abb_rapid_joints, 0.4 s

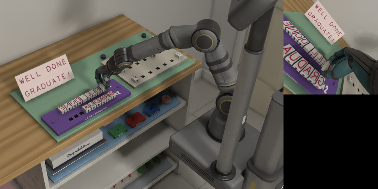R joints -25 22 9 102 -45 31 65, 506 237 82, 0 -1 -100, 100 3 0, 24, tips 12 20 105, 17 57 105, 3 57 105. Torso joints 523. Base. Camera -519 987 1146, 55 -51 -66, -66 -75 3
MoveAbsJ [-25.1,22.1,9.2,101.8,-44.9,31.3,64.6], vmax, fine, tool0;
g_MoveTo 23.9;
Set_thumb [12.4,20.2,104.6];
Set_index [17.5,56.6,105.1];
Set_middle [3.2,56.8,105.0];
Set_torso [523.0];
Set_base [0.0,0.0,0.0];

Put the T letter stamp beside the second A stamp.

MoveAbsJ [-38.1,32.6,10.2,86.9,-47.7,42.2,74.6], vmax, fine, tool0;
g_MoveTo 9.3;
Set_thumb [12.8,29.3,102.7];
Set_index [17.3,50.9,103.7];
Set_middle [3.3,54.1,104.0];
Set_base [0.0,-0.1,0.0];
